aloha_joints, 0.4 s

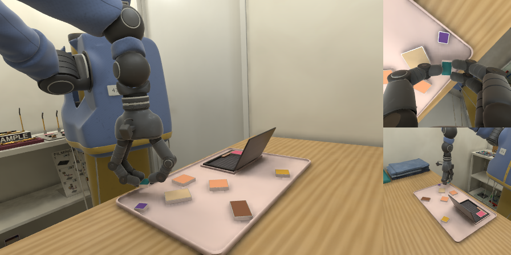R joints 122 33 -123 132 -62 11 -41, 562 -138 41, -1 0 -100, -71 -70 0, 16, tips 0 -21 159, 15 18 160, -15 18 160. Torso joints 539. Camera 1055 -328 260, -81 55 -18, 57 82 -7
[2.133, 0.583, -2.144, 2.307, -1.088, 0.193, -0.718, 0.10, 0.000, -0.021, 0.159, 0.015, 0.018, 0.160, -0.015, 0.018, 0.160, 0.539]

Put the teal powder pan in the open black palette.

[2.105, 0.420, -2.044, 2.283, -1.077, 0.222, -0.391, 0.01, 0.000, -0.015, 0.156, 0.015, 0.014, 0.159, -0.015, 0.013, 0.158, 0.540]
